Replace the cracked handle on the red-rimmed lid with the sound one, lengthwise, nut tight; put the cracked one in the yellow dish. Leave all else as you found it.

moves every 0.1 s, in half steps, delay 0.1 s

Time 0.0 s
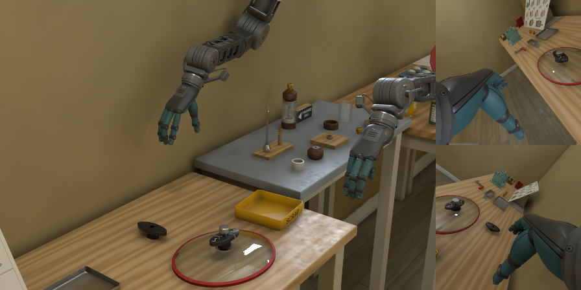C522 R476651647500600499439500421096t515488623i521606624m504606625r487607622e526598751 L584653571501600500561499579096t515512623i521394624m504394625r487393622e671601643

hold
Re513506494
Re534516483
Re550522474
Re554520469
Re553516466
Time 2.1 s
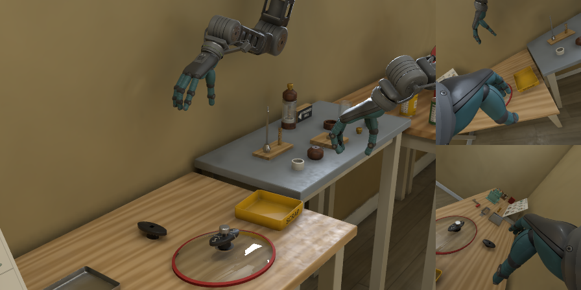C522 R488625642490599487440484422096t515488623i521606624m504606625r487607622e541604748 L585642601500600499588499452050t515484624i521421626m504419625r488421622e687586622

R532428486490500508500e502500497 L503492581501610498500t501483497i500513498m500509499
R532428486490500505500e489498498 L502492578501608498500t499509502i500497501m500501501
R531430488490500505500e480496498 L502492578503608499500
R532432486490500508500e489498491 L503492581501608498500t499511501m500498500
R529434487490500508500 L503492576500604500500
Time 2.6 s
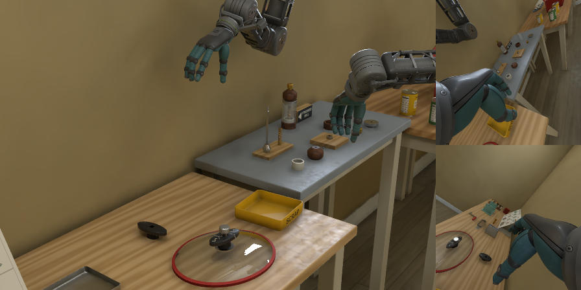C522 R496606638483596478441473424096t515488623i521606624m504606625r487607622e541604747 L586640621500600500510500400041t515480625i521425626m504424626r488423622e672585615

R528440489491500507500 L503492569500596500500e431488479
R520458491495500504500 L502494550501572498500e445476471
R510476495 L501496529501544498500e461474472
R505490499 L501500514501520498500e480486486
hold
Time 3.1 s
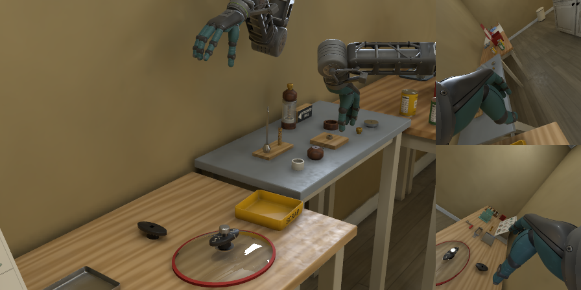C522 R501594636479594474442466426096t515488623i521606624m504606625r487607622e541604744 L586638635500600500448500415044t515483624i521424626m504424625r488423622e657581609

hold
L501500498500500500500
hold
L500500500 B505500497
B514500492
R498498496499500502500 B526500486
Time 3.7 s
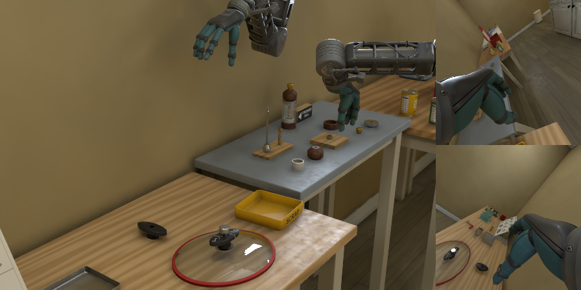C522 R501594636479594474442467426096t515488623i521606624m504606625r487607622e541604743 L586639635500600500446500416044t515483624i521424626m504424625r488423622e656581608

B536500481
R498500499 B545501476
B552502471
B559503467
B564505465
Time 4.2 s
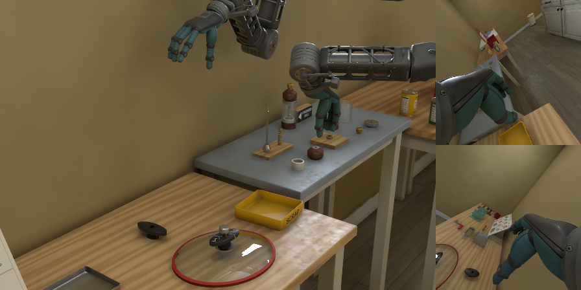C522 R483594629477594475437466430096t515488623i521606624m504606625r487607622e531604733 L568638622500600500440500420044t515483624i521424626m504424625r488423622e636581590

B568507463
R501500498 B569509462
B569511461
B567512462
B564514464
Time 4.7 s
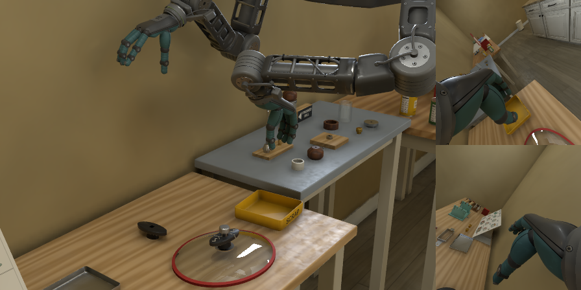C522 R453594618473594478428466440096t515488623i521606624m504606625r487607622e515604715 L536638599500600500430500429044t515483624i521424626m504424625r488423622e599581558

B558515468
B551514471
B543512475
B535511479
B525509485
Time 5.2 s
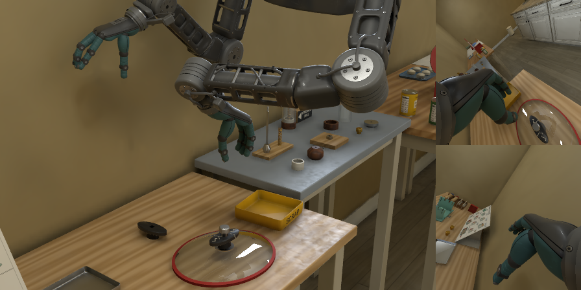C522 R429594609471594482421466448096t515488623i521606624m504606625r487607622e502604698 L509638580500600500422500437044t515483624i521424626m504424625r488423622e567581533

B515506491
hold
hold
hold
hold
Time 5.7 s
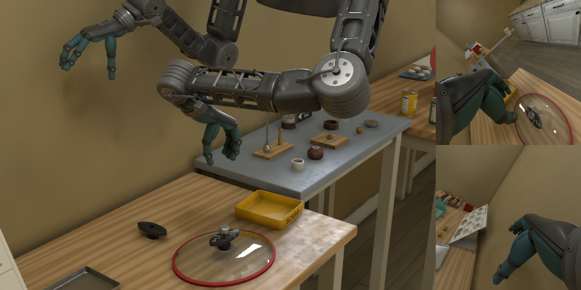C522 R423594607471594483420466451096t515488623i521606624m504606625r487607622e499604693 L503638576500600500420500440044t515483624i521424626m504424625r488423622e559581526

hold
hold
R500502500 L500502500
R500510500e500510500 L500510500e500510500
R500524500e500524500 L500524500e500524500
R500538500e500538500 L502538501e500538500
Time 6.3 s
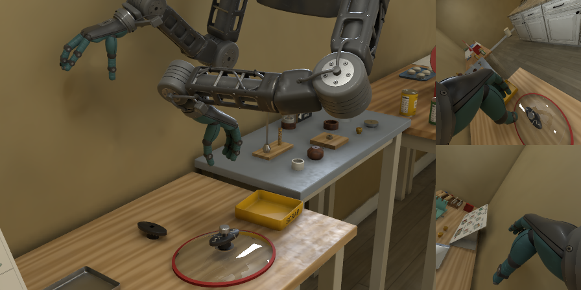C522 R423595607471594482420466451096t515488623i521606624m504606625r487607622e499604694 L503639576500600500420500440044t515483624i521424626m504424625r488423622e560582527

R500550500e503544502 L500550500e499544502
R500554500e505544503 L500552500e501546503
R500546500e503542502 L500546500e499544502
R500540500e500542500 L500540500e500540500
R500540500e500542500 L500542500e500542500
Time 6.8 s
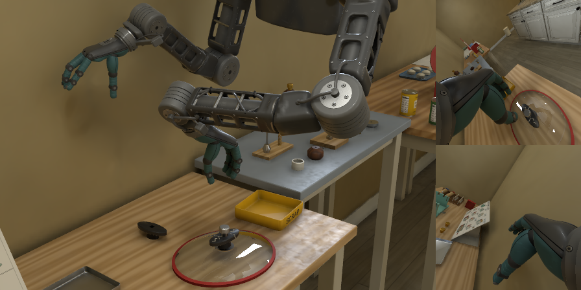C522 R424607607471594483420466451096t515488623i521606624m504606625r487607622e500615694 L503651576500600500420500440044t515483624i521424626m504424625r488423622e560593527

R500542500e499542502 L500542500e500542500
R500540500e500542500 L500540500e500542500
R500542500e500542500 L500540500e500542500
R500536500e498542499 L500536500e501540498
R500526500e493538496 L500526500e499536497
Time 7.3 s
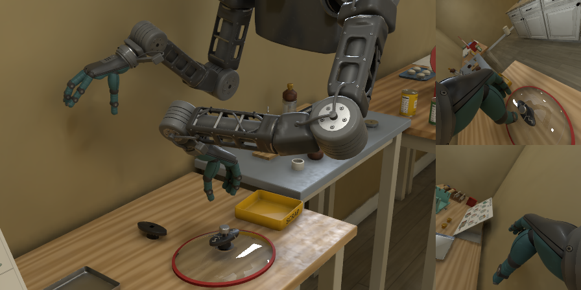C522 R423617607471594483420466451096t515488623i521606624m504606625r487607622e500626694 L503661576500600500420500440044t515483624i521424626m504424625r488423622e560604527

hold
R500500500
hold
hold
hold
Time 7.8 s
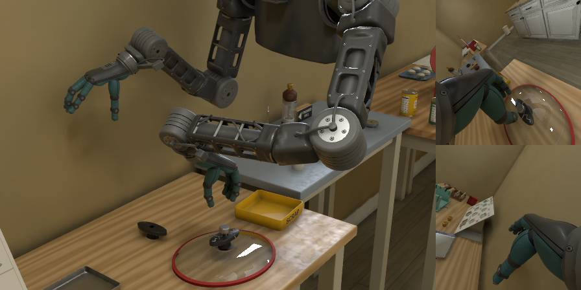C522 R423621607471594483420466451096t515488623i521606624m504606625r487607622e499631693 L503665576500600500420500440044t515483624i521424626m504424625r488423622e559608527

L501504503500522500500t501497500i500502499r500502500e476484493
L501506505500546500500t501486498i500508498m500503499e450464486
L502510508500572500500t501492499i500505499m500502500e422442486
L505512508500590500500t501482496i500510498m500506499e410432495
L505514508500598500500t500507501i500496501m500500501e407432507
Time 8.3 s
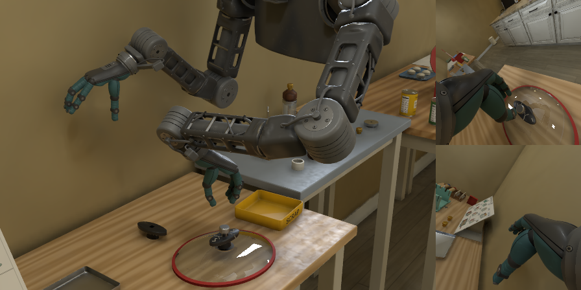C522 R423621607471594483420466451096t515488623i521606624m504606625r487607622e499631694 L503667577500600500406500466031t515474623i521430624m504426624r488425622e550601525

L507514509498600499500t499509502e411434516
L508516507498600499500e418436523
L506516506500596500500e438454526
L504526505501578498500
L504536505499556497500
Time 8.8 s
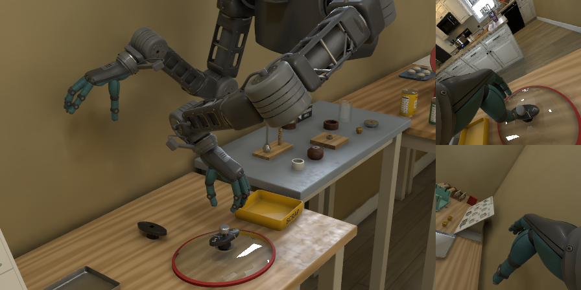C522 R423621607470594483420466451096t515488623i521606624m504606625r487607622e499631694 L504670579500600500415500553039t515480625i521426625m504426625r488425622e529585529

L503540502500538500500
L502540501500528500500
L500540500500524500500
L499538502500524500500e501520514
L500536500499522502500
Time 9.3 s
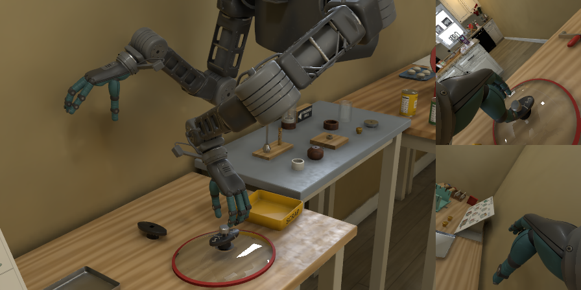C522 R424621607471594483420466451096t515488623i521606624m504606625r487607622e499631694 L505679579501600500438500579040t515481625i521426625m504426625r488425622e525587534

L501534498499520502500
L500522500500512500500
hold
hold
hold
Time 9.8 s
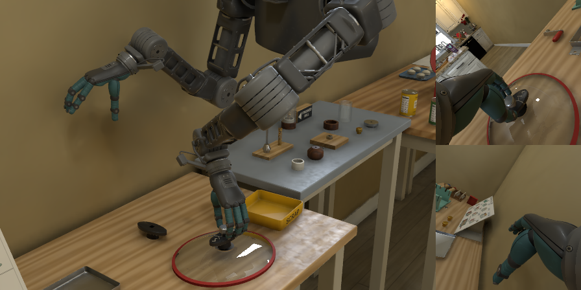C522 R423621607471594483420466451096t515488623i521606624m504606625r487607622e499631694 L505687580500600500452500588040t515481625i521426625m504426625r488425622e525590537

L497498498502500501500
L496498495
hold
hold
hold
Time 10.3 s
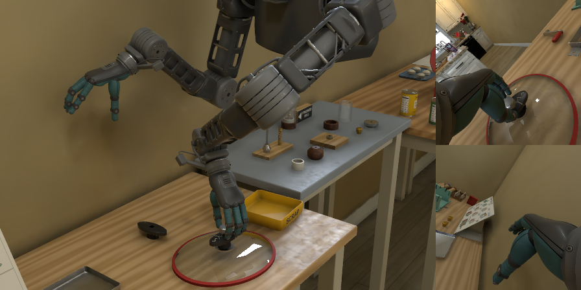C522 R424621607471594483420466451096t515488623i521606624m504606625r487607622e499631694 L505687579500600500452500588040t515481625i521426625m504426625r488425622e525590536

hold
Lt500493500i500504500m500505500r500505500
hold
Li500504500m500505500r500505500
Lt500495500i500504500m500505500r500505500
Lt500495500i500504500m500505500r500505500
Lt500495500i500504500m500505500r500505500
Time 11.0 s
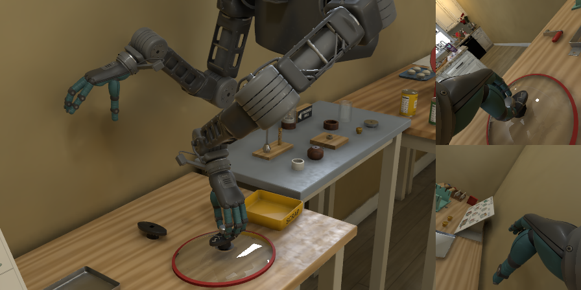C522 R424621607471594483420466451096t515488623i521606624m504606625r487607622e499631694 L505687579500600500452500588027t515473625i521431625m504432625r488431622e525590536

Lt500500499i500504500m500505500r500505500
Li500504500m500505500r500505500
Li500499500m500505500r500505500
Lt501494499i500501499m500500499r500504500
Lt501485497i500505499m500501499
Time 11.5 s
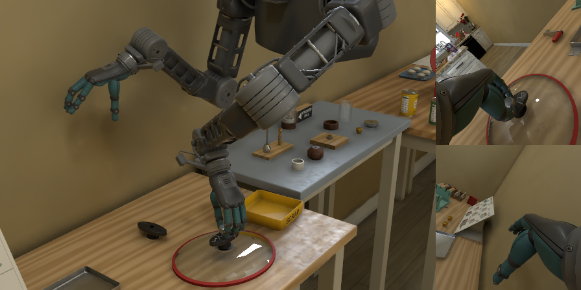C522 R424621607471594483420466451096t515488623i521606624m504606625r487607622e499631694 L505687579500600500452500588022t515473624i521435625m504438626r488439622e525590536

Lt502483496i500507498m500502498
L500500500500498500500t501488497i500506499
L501500498500484500500t501487496i499507498m500505498
L501500498500464500500
L501500498500432500500
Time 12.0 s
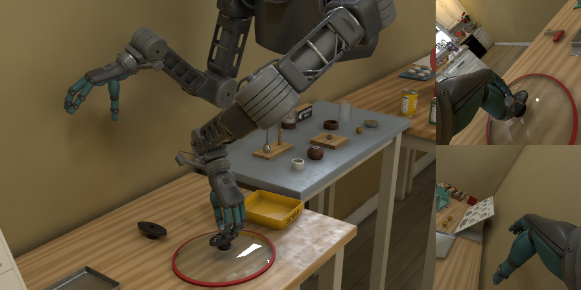C522 R423621607471594483420466451096t515488623i521606624m504606625r487607622e499631694 L504687579500600501448499585019t515470624i521435625m504437625r488441622e525590536

L501500498500404500500t502486496i500508498
L501500498500390500500
L501500498500388500500t502484495i500509497
L503500499500388500500t502482495i499509497m501506498
L503500499502388501500t503481494i499510497e559514463
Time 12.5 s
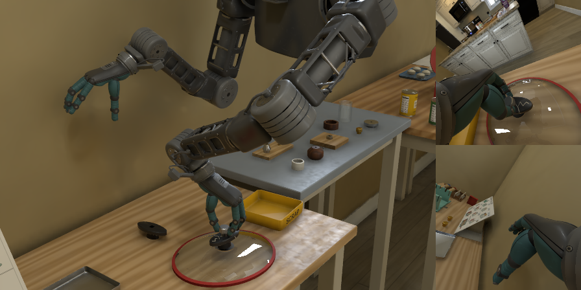C522 R423621607471594483420466451096t515488623i521606624m504606625r487607622e499631694 L505687579500600500402500520018t514470624i522436625m504438625r488441622e534597532

L503500499502388501500
L503500499502388501500i499509497
L503500499502388501500e587506457
L503500502502388501500
L503500502502388501500
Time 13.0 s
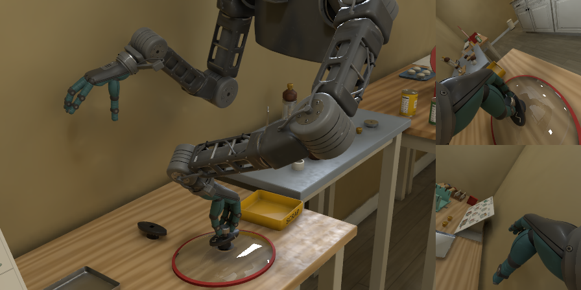C522 R423621607471594483420466451096t515488623i521606624m504606625r487607622e499631694 L505687579500600499432500427018t514470624i521436625m504438625r488441622e553600522

L503500502502388501500
L503500502502390501500e593490474
L502500504502394501500
L502498504501402503500e588508502
L501498505501412503500e595528525
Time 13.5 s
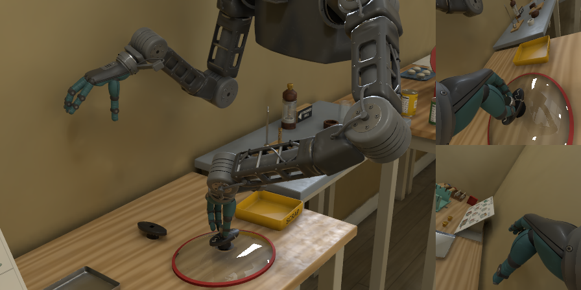C522 R423621607471594483420466451096t515488623i521606624m504606625r487607622e499631694 L505687579501600500516499401018t514469624i521436625m504437625r488441622e577599515

L501500505501416503500
L501500505499418502500
L500498507499418502500
L500498507501412503500e580560588
L498498508501404503500
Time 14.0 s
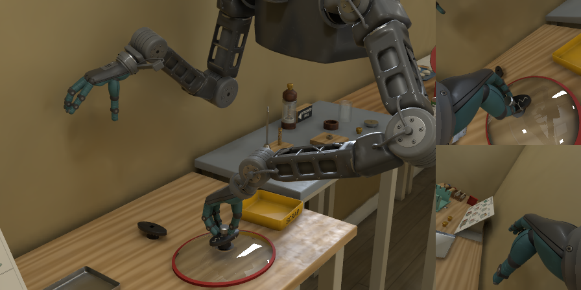C522 R423621607471594482420466451096t515488623i521606624m504606625r487607622e499631694 L505687579501600500586499449018t514469624i521436625m504437626r488441622e598607524

L496498507499396502500
L497498505499390502500
L495498504499386502500e526556681
L496498502497386501500t504483495i499510497m500507497
L496498502498386499500e467534663
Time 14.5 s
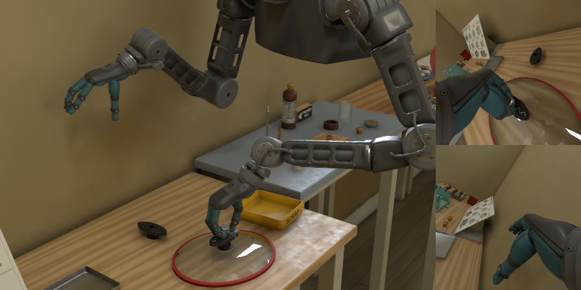C522 R424621607471594483420466451096t515488623i521606624m504606625r487607622e499631693 L505687579501600501592499540018t514469624i521436625m504437626r488441622e613624561

L496500502498386499500e438530603
L496498502498388499500e413528543
L496498500497388501500e403522533
R500500500 L496498500498386499500e405514562
L496498500500386500500e403508556
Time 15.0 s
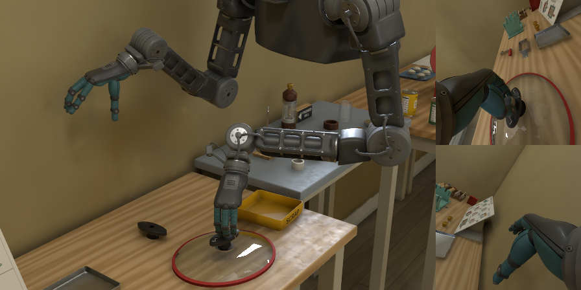C522 R424621607471594483420466451096t515488623i521606624m504606625r487607622e499631694 L505687579500600501523499597018t516469624i521436625m504438625r488441622e598631585

L496498500500396500500e407506519
L497498498498414499500e425500513
L497498498499440497500
L497498501501470498500t502482494m501505498e474494531
hold
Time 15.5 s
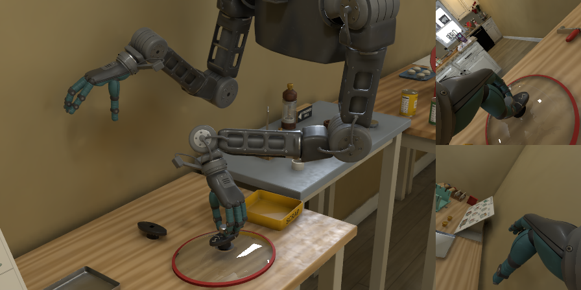C522 R423621607470594483420466451096t515488623i521606624m504606625r487607622e499631694 L505687579500600500435500576018t516470624i521436625m504438625r488441622e579632594

hold
hold
L498500499499504502500t500490497i500506498m500503499
L500500500499510502500t500499500i500501500m500501500e509504482
L502500501500528500500t500502500i500498500m500498500r500498500
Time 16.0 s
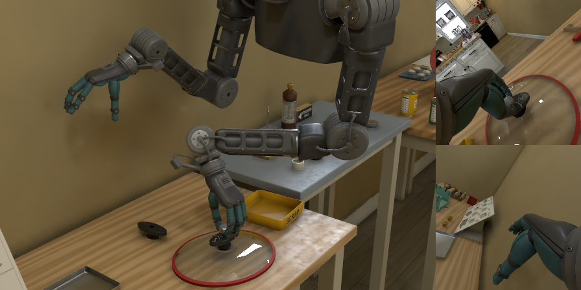C522 R424621607471594483420466451096t515488623i521606624m504606625r487607622e499631694 L505687579500600500434500575018t515470624i521435625m504437625r488441622e578631596

L500500500500550500500t500504500i500496500m500496500r500495500
L500500500500578500500t500506500i500494500m500493500r500489500
L500500500500598500500t499506500i500494500m500493500r500490500
L502500501498608499500t499503500i500499500m500496500e570492395
L502500504500610500500
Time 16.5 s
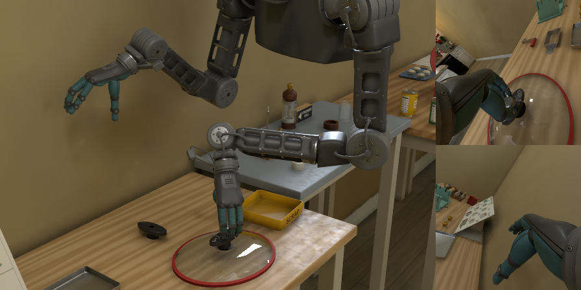C522 R424621607471594483420466451096t515488623i521606624m504606625r487607622e499631694 L505687579500600500491500600033t515477624i521428625m504430625r488431622e588633583

L502500501500610500500
L502500501502610501500e549460373
L500498500502610501500
L501498498501610503500
L500500500501610503500i500499500e504432374
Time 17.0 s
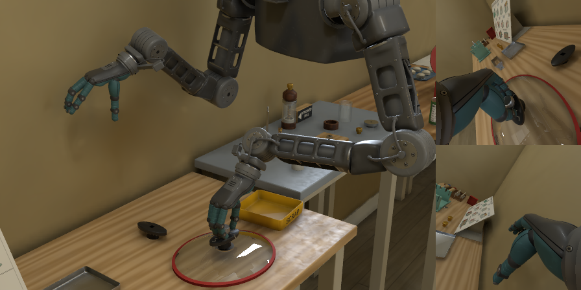C522 R424621607471594482420466451096t515488623i521606624m504606625r487607622e499631694 L505687579501600500579499561032t515477624i521430625m504429625r488429622e602624552

L500500500502610501500
L498498496500610500500
L499498497502608501500
L498498496503598499500
L496498495503586499500
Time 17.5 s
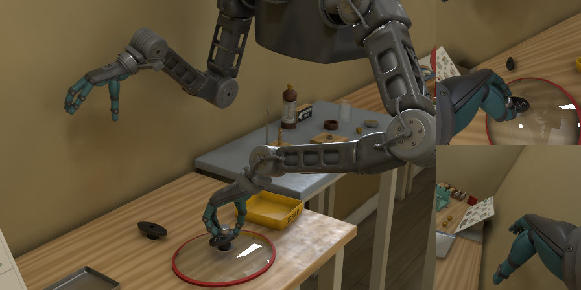C522 R424621607471594483420466451096t515488623i521606624m504606625r487607622e499631694 L506687580500600499594499466033t515477624i521429625m504429625r488429622e597606523

L495498497502578501500
L497498498500572500500
L495498497500568500500
L495500497501566498500
L493500496499568497500
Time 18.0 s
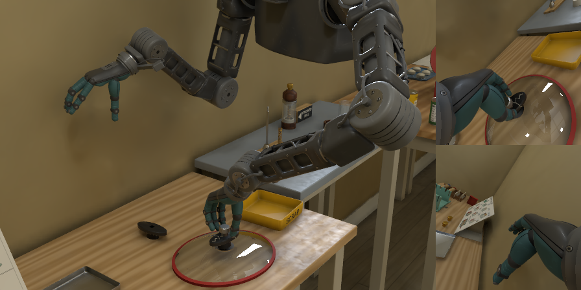C522 R423621607470594483420466451096t515488623i521606624m504606625r487607622e499631694 L506687579500600499552500415033t515477624i521429625m504429625r488429622e576590510

L494498499500572500500
L496498502500576500500
L499498502500588500500e435508522
L497498501500602500500
L496500500500610500500e411504540
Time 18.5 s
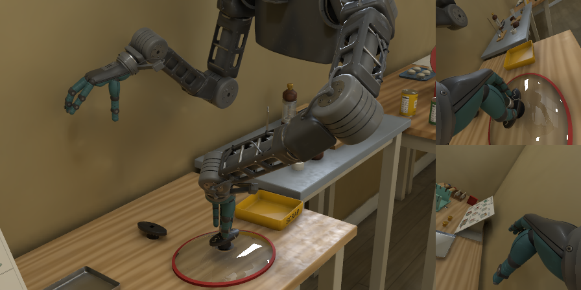C522 R424621607471594483420466451096t515488623i521606624m504606625r487607622e499631694 L506687579500600500483500401033t515477624i521429625m504429625r488429622e559588511

L498500499498612499500
L498500499498612499500e408496552
L498500499498612499500
L496500500497612501500
L497502501497610501500e429488555
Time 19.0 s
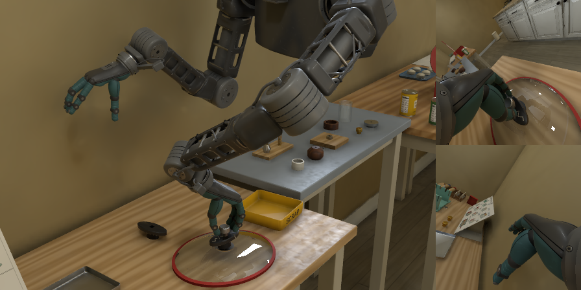C522 R423621607471594483420466451096t515488623i521606624m504606625r487607622e499631694 L505687579500600501408500461033t515477624i521429625m504429625r488429622e537588523

L498502499497610501500
L498500499498612499500e464504541
L499500502498612499500
L501502503500608500500e486508524
L497500501499594502500
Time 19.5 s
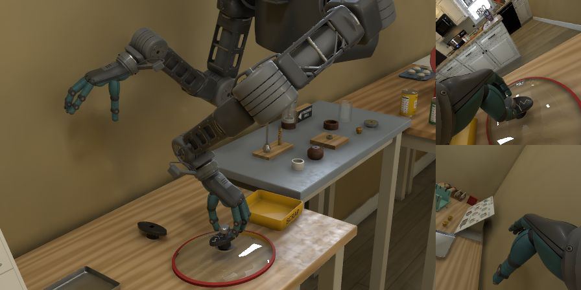C522 R424621607471594483420466451096t515488623i521606624m504606625r487607622e499631693 L505687579500600500418500558033t515477624i521429625m504429625r488429622e524587535

L502500501499574502500e489494510
L499500502500544500500
L500500500500516500500
hold
hold
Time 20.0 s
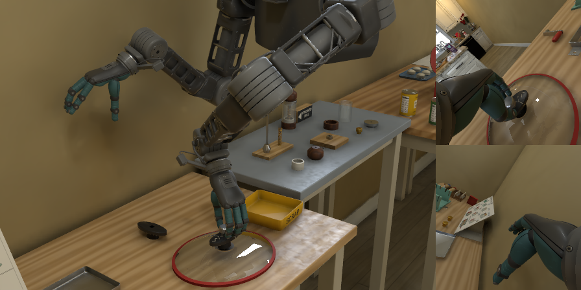C522 R423621607471594483420466451096t515488623i521606624m504606625r487607622e499631694 L505687579500600500452500588033t515477624i521429625m504429625r488429622e522586537

Lt500495500i500503500m500505500r500505500
hold
Li500503500m500505500r500505500
Lt500501500i500503500m500505500r500505500
L500500500t500501500i500503500m500505500r500505500
Li500503500m500505500r500505500
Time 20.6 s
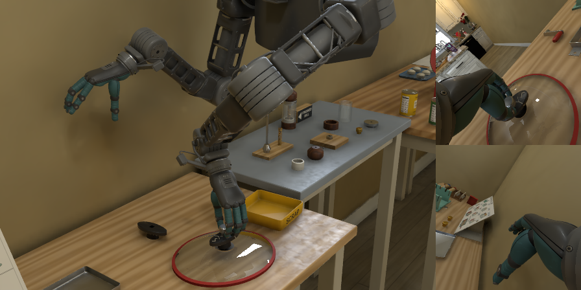C522 R423621607471594483420466451096t515488623i521606624m504606625r487607622e499631694 L505687579500600500452500588025t515473624i521433625m504435625r488435622e522586537

Li500503500m500505500r500505500
Li500503500m500505500r500505500
Li500504501m500500499r500505500
Lt501495499i500501500m500501499r500501500
Lt501489497i500503498m500503498
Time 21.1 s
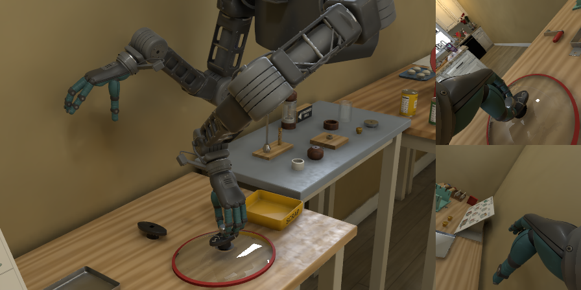C522 R424621607471594483420466451096t515488623i521606624m504606625r487607622e499631694 L505687579500600500452500587021t515475625i521436626m504440626r488443622e522586537

Lt501484496i500506497m500505498
Lt501486497
L500500500500486500500i500508498m501505498
L500500500500466500500t502488497r500501500
L498500499500434500500i499508498
L498500499500406500500m500506498
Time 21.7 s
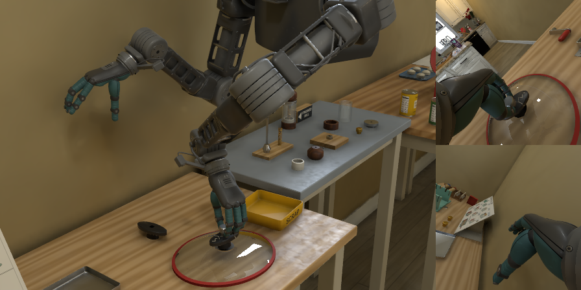C522 R424621607471594483420466451096t515488623i521606624m504606625r487607622e499631694 L505687579500600500442500582018t514471624i522436625m504440625r488443622e523587537

L498500499500392500500t502487497
L498500499500388500500t503485496i499509497
L501500498500386500500t503483495i499511497m500507497e550518463
L501500498502386501500t503482494
L501500498502388501500
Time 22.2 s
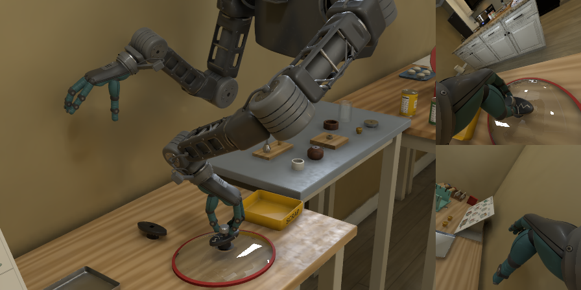C522 R424621607471594483420466451096t515488623i521606624m504606625r487607622e499631694 L505687579500600499400500502018t514471624i521436625m504441625r488444622e533594530

L501500498502388501500e577508453
L501500498500386500500
L501500498502386501500
L503500499502388501500e597500458
L503500499502388501500
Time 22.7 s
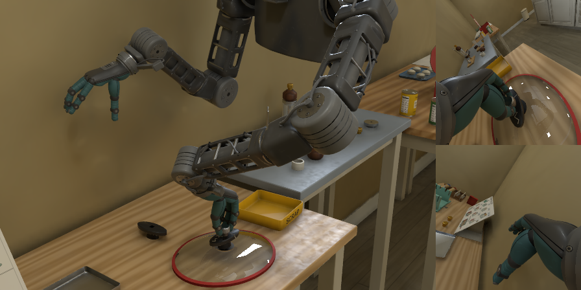C522 R423621607471594483420466451096t515488623i521606624m504606625r487607622e499631694 L505687579500600499447499416017t515470624i520436625m503441625r488444622e554596519

L503500499502388501500
L504500500502392501500
L503500502502402501500e591510496
L503498502502412501500e599532518
L505498503502418501500e599542534
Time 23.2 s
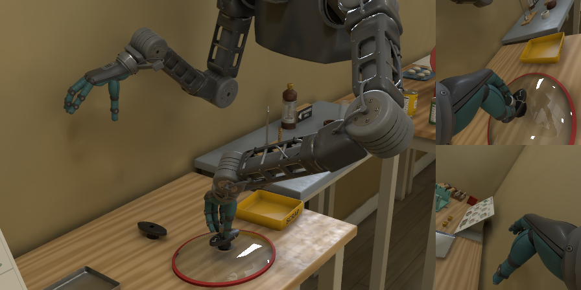C522 R423621607471594482420466451096t515488623i521606624m504606625r487607622e499631694 L504687579501600499539499408017t515470624i520436625m503441625r488444622e577596513

L504500505502420501500
L504500505499420502500
L503500507499416502500
L501500505500408500500
L501498505502400501500
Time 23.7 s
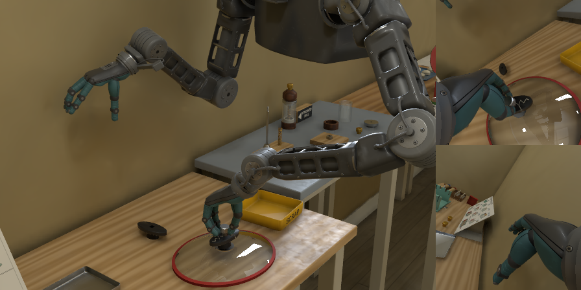C522 R423621607471594482420466451096t515488623i521606624m504606625r487607622e499631694 L505687579501600500591499459017t514470624i520436625m503441625r488444622e599608525

L501498505499394502500
L501498505499388502500
L500498504499386502500e514558670
L500500504500386500500
L500498504498386499500e460536651
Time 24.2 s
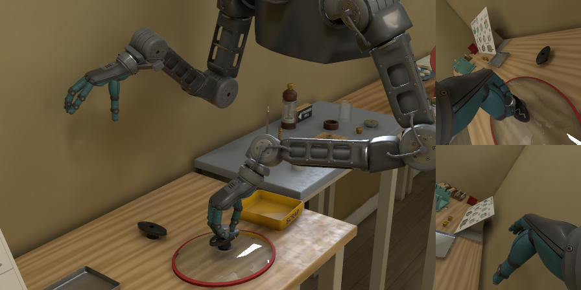C522 R424621607471594483420466451096t515488623i521606624m504606625r487607622e499631694 L505687579500600501591499542017t514470624i520436625m503441625r488444622e612624561

L500500504498386499500e431528599
L498500503498386499500t502484495i500512496m501507497e413524560
L497498501500388500500
L496498502500388500500e408508575
L498500503500390500500e405506538
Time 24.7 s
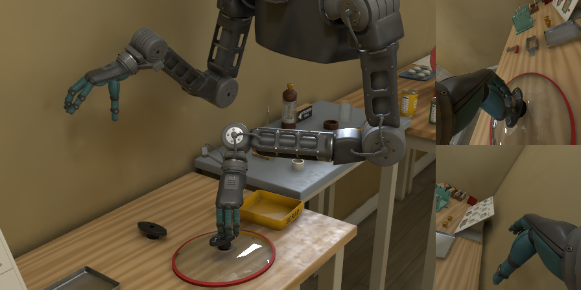C522 R424621607471594483420466451096t515488623i521606624m504606625r487607622e499631694 L506687579500600501501499600017t514471624i521437625m504442625r488444622e596631588

L496498502498404499500e415504505
L497498501501426498500
L497498501501458498500e465494530
L497498501500484500500
hold
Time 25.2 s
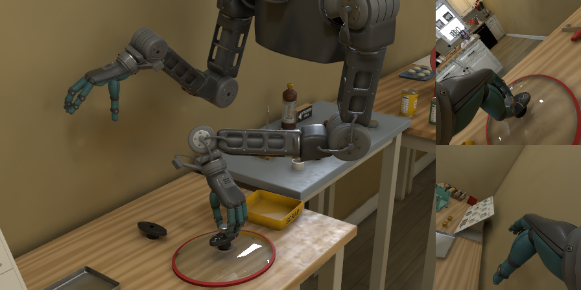C522 R423621607471594483420466451096t515488623i521606624m504606625r487607622e499631694 L506687579500600500434500575017t514471624i521437625m504442625r488444622e578631596

Lt503488497i499507498m501504498
Lt502491498i499505499m501503499
L497498498500504500500t501497500i500502500m500501500
L497498498500510500500t500501500i500499500m499500500r500499500e504504481
L496500500500528500500t500503500i500497500m499498500r500496500e517506468
L498500499500550500500t500505499i500496499m500496499r500494500
